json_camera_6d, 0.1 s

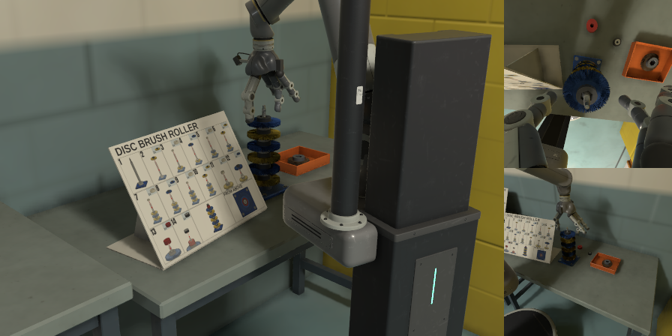R 36 -169 1660, 2 94 35, 61 -29 74, 114, tips 0 -69 176, 30 123 159, 0 68 178, -30 125 157. Base. Camera 651, 0 -94 -34
{"arm": {"position": [0.036, -0.169, 1.660], "rotation": [-0.791, -0.197, 0.579, 0.611, -0.291, 0.736], "gripper": 0.114, "thumb": [0.000, -0.069, 0.176], "index": [0.030, 0.123, 0.159], "middle": [0.000, 0.068, 0.178], "ring": [-0.030, 0.125, 0.157]}, "base": [0.000, 0.000, 0.000]}

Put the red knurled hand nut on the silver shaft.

{"arm": {"position": [0.036, -0.174, 1.658], "rotation": [-0.791, -0.197, 0.580, 0.612, -0.291, 0.736], "gripper": 0.103, "thumb": [0.000, -0.061, 0.176], "index": [0.030, 0.125, 0.157], "middle": [0.000, 0.060, 0.178], "ring": [-0.030, 0.124, 0.157]}, "base": [0.000, 0.000, 0.000]}
